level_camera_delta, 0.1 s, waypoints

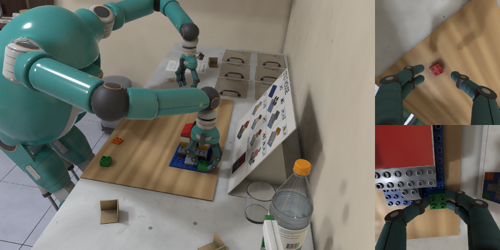R 83 707 914, 1 100 -1, 97 -1 -25, 26, tips 0 -21 143, 12 22 146, -12 22 146. L 29 654 1382, 0 100 1, 63 0 -78, 52, tips 0 35 146, 12 -34 147, -12 -34 146. Base. Camera 739, 2 52 85, 100 -4 0

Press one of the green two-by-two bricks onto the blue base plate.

R500500500500500500487t500499500i500500500m500500500 L501500499500500500499t500500500i500501500m500499500 B500500500
